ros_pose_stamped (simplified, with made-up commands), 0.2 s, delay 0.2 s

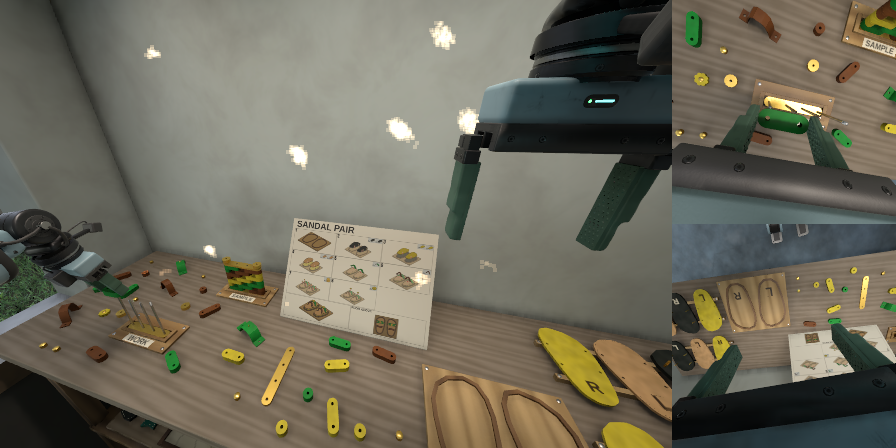R 412 -129 451, 0 0 -100, 0 100 0, 110. L 536 644 161, 32 -8 -95, -10 -99 6, 58. Base. Camera 194 15 548, 89 15 -43, 16 -99 0
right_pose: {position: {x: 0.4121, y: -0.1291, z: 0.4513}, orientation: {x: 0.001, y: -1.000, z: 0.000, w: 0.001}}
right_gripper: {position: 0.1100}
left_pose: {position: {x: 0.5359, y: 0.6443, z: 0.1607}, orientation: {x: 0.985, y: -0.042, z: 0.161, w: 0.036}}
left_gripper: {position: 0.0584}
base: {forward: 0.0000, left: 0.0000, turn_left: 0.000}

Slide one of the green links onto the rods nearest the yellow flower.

right_pose: {position: {x: 0.4120, y: -0.1291, z: 0.4513}, orientation: {x: 0.001, y: -1.000, z: 0.000, w: 0.001}}
left_pose: {position: {x: 0.5452, y: 0.6431, z: 0.1560}, orientation: {x: 0.985, y: -0.044, z: 0.163, w: 0.040}}
left_gripper: {position: 0.0485}
base: {forward: -0.0001, left: 0.0001, turn_left: 0.000}
